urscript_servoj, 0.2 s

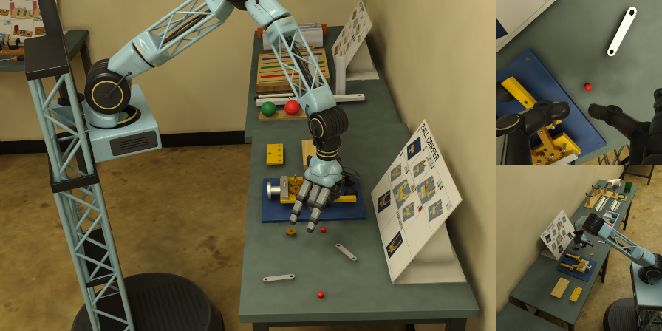R joints 10 55 -40 101 47 46 74, 580 -418 77, -3 2 -100, -85 -53 2, 26, tips 0 -26 158, 30 119 162, 0 23 160, -30 117 163. Torso joints 617. Camera -23 -1739 1113, 24 82 -52, 95 -32 -7
servoj([0.1788, 0.9578, -0.6968, 1.7551, 0.8237, 0.7966, 1.2837])
rq_move(211)
set_thumb([0.000, -0.026, 0.158])
set_index([0.030, 0.119, 0.162])
set_middle([0.000, 0.023, 0.160])
set_ring([-0.030, 0.117, 0.163])
set_torso([0.617])

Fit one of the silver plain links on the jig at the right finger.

servoj([0.2622, 1.0233, -0.7109, 1.6519, 0.8586, 0.8263, 1.3715])
rq_move(210)
set_thumb([0.000, -0.026, 0.157])
set_index([0.030, 0.123, 0.158])
set_middle([0.000, 0.024, 0.160])
set_ring([-0.030, 0.124, 0.158])
